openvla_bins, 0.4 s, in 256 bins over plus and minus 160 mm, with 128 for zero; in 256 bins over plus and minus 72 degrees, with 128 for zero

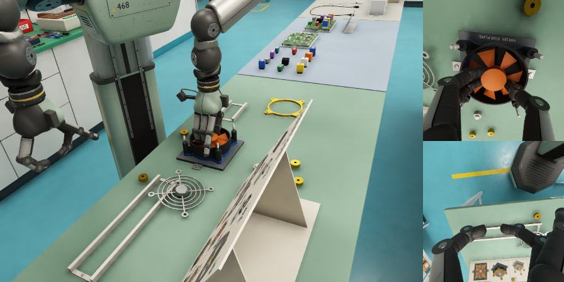R -338 44 734, 7 83 55, 48 -51 71, 22, tips 0 -21 129, 23 102 129, 0 19 131, -23 101 131. L 3 -15 977, 7 85 52, 43 -49 75, 38, tips 0 28 145, 23 -24 146, 0 -27 146, -23 -85 142. Base. Camera 573, -8 -84 -54

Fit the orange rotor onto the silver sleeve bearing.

128 128 128 128 128 128 45 128 128 128 128 128 128 128 128 128 128 128 128 129 129 129 128 128 128 47 128 133 130 128 126 129 128 123 130 128 128 128 128 128 128
